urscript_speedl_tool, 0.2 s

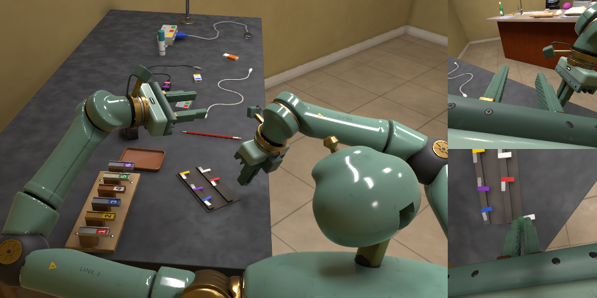R 74 625 782, -32 93 19, 76 13 63, 7. L -44 462 827, 85 15 51, 45 32 -84, 44. Camera 685, 2 57 82, 100 -4 0

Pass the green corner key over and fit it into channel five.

speedl(in_tool([0.023, -0.037, -0.051, 0.64, 0.22, 0.20]), a=5) # right
rq_move(245) # right
speedl(in_tool([0.012, 0.034, -0.011, -0.06, -0.07, 0.01]), a=5) # left
rq_move(154) # left
